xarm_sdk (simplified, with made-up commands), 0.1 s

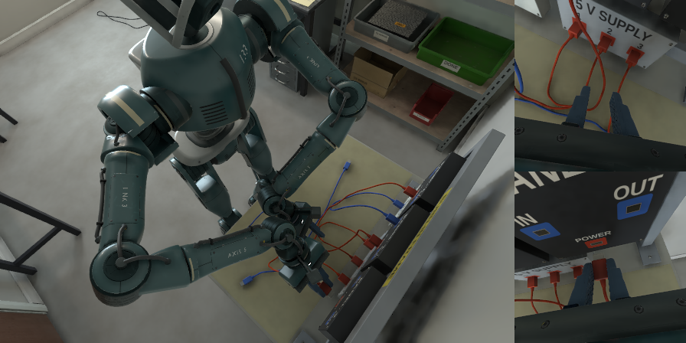R 555 -169 185, 66 2 -75, 0 -100 -2, 20. L 469 -66 105, 64 18 -75, 26 -96 0, 30. Base. Camera 541 -296 945, -37 30 -88, 74 67 -8
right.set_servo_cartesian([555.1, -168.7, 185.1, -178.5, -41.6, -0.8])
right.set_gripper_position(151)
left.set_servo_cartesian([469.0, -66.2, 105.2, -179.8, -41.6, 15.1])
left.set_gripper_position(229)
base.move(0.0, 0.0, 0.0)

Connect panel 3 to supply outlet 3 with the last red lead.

right.set_servo_cartesian([559.1, -168.9, 185.1, -178.4, -41.7, -0.8])
right.set_gripper_position(73)
left.set_servo_cartesian([469.1, -66.0, 104.7, -179.6, -41.6, 15.0])
